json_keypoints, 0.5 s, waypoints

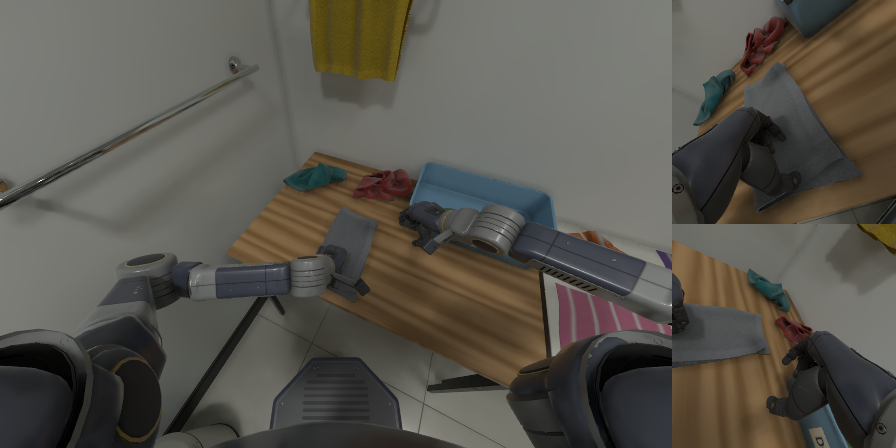R 467 -200 121, 16 7 -98, 89 41 18, 33, tips 15 13 124, 15 80 126, 7 43 74, -10 40 66, -22 39 60. L 395 -3 19, 1 -1 -100, -94 34 -2, 32, tips 15 -14 124, 15 -79 126, 6 -44 74, -10 -40 66, -21 -39 60. Base. Head 0 52. Camera 108 -1 618, 61 0 -79, 0 -100 0
{"right": {"points": [447.3, -208.4, 239.4, 442.7, -210.8, 116.6, 490.4, -188.7, 125.9], "thumb": [14.7, 13.4, 124.4], "index": [14.9, 80.1, 125.7], "middle": [6.6, 43.4, 73.9], "ring": [-10.1, 40.2, 66.0], "little": [-21.6, 39.2, 59.6]}, "left": {"points": [393.0, -2.3, 139.5, 370.4, 5.8, 19.1, 419.2, -12.0, 19.9], "thumb": [14.7, -14.4, 124.2], "index": [14.7, -79.3, 125.6], "middle": [6.2, -43.5, 74.2], "ring": [-9.8, -40.0, 66.2], "little": [-21.4, -39.1, 59.6]}, "base": [0.0, 0.0, 0.000], "head": [0.000, 0.908]}

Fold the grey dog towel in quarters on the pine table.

{"right": {"points": [447.5, -208.8, 240.2, 442.9, -211.2, 117.3, 490.6, -189.2, 126.7], "thumb": [14.8, 12.9, 124.4], "index": [14.9, 80.2, 125.8], "middle": [6.6, 43.4, 74.0], "ring": [-10.2, 40.1, 65.9], "little": [-20.8, 39.3, 59.0]}, "left": {"points": [396.9, -3.7, 136.6, 385.4, 0.5, 16.4, 412.1, -9.2, 16.8], "thumb": [15.8, -31.1, 122.6], "index": [16.1, -62.7, 123.9], "middle": [6.2, -43.6, 68.9], "ring": [-9.8, -40.0, 61.0], "little": [-20.4, -40.2, 55.3]}, "base": [0.0, -0.5, 0.000]}
